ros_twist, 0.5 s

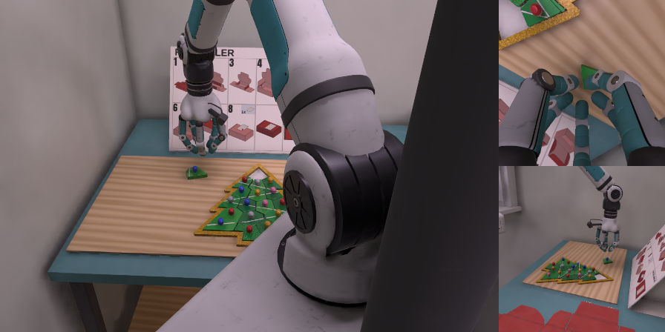R 567 -299 878, 0 0 -100, 95 31 0, 25, tips 0 -20 147, 19 -6 146, 12 17 147, -12 16 147, -19 -6 146. Base. Camera -73 354 1412, 51 -67 -55, -80 -61 0

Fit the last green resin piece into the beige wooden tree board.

twist: {linear: {x: 0.059, y: 0.018, z: 0.017}, angular: {x: 0.00, y: 0.00, z: -0.43}}
gripper: {position: 0.025}
thumb: {thumb_x: 0.000, thumb_y: 0.000, thumb_z: 0.000}
index: {index_x: 0.000, index_y: 0.000, index_z: 0.000}
middle: {middle_x: 0.000, middle_y: 0.000, middle_z: 0.000}
ring: {ring_x: 0.000, ring_y: 0.000, ring_z: 0.000}
little: {little_x: 0.000, little_y: 0.000, little_z: 0.000}
cmd_vel: {linear: {x: 0.000, y: 0.000}, angular: {z: 0.000}}
